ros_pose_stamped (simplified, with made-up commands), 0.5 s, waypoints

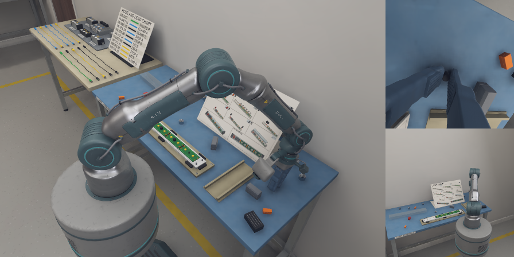R 497 -366 12, -22 1 -98, -97 6 22, 12. Base. Camera -191 -643 853, 53 56 -64, 73 -68 1
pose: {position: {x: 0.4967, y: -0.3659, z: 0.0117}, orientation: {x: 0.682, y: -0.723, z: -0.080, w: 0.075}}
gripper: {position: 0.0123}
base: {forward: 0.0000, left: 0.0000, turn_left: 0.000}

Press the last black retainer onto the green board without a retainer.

pose: {position: {x: 0.4949, y: -0.3637, z: 0.0462}, orientation: {x: 0.682, y: -0.723, z: -0.081, w: 0.075}}
gripper: {position: 0.0101}
base: {forward: 0.0000, left: -0.0001, turn_left: 0.000}
